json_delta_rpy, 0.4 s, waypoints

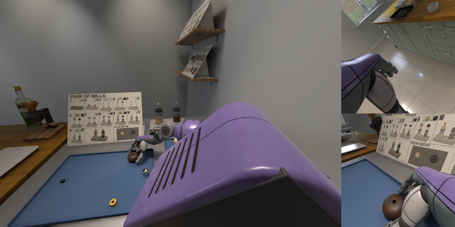R 418 -490 923, 35 54 -77, 84 -54 0, 44, tips 16 6 124, 15 87 125, 6 43 74, -10 40 66. L 328 498 1136, 0 0 -100, -100 0 0, 96, tips 15 12 123, 21 -106 124, 4 -106 125, -13 -107 122. Base. Head -73 24. Camera 111 -89 1355, 26 -88 -40, -96 -29 0

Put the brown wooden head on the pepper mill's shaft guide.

{"right": {"position": {"x": -0.2, "y": -0.1, "z": 0.2}, "rotation": {"roll": 0.0, "pitch": 0.0, "yaw": 0.5}, "grip": 0.34, "thumb": {"thumb_x": 0.0, "thumb_y": 5.9, "thumb_z": 0.0}, "index": {"index_x": 0.0, "index_y": -6.0, "index_z": 0.0}, "middle": {"middle_x": 0.0, "middle_y": 0.5, "middle_z": -0.5}, "ring": {"ring_x": 0.0, "ring_y": 0.0, "ring_z": 0.1}}}
